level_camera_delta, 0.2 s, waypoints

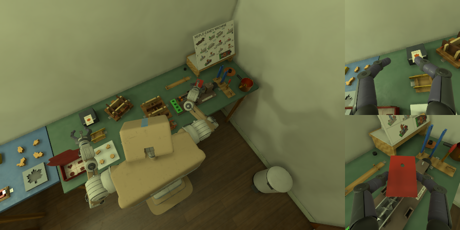R 219 1122 833, 30 53 79, 93 2 -37, 49, tips 0 -34 145, 0 32 146. L -613 1063 415, -55 37 75, 84 28 47, 51, tips 0 34 145, 0 -33 146. Base. Camera 1303, 1 89 45, 100 -1 0

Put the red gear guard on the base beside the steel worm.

R540500520496526503485t500533487i500453477 L501500500500501499501t500500500i500500500 B500501500
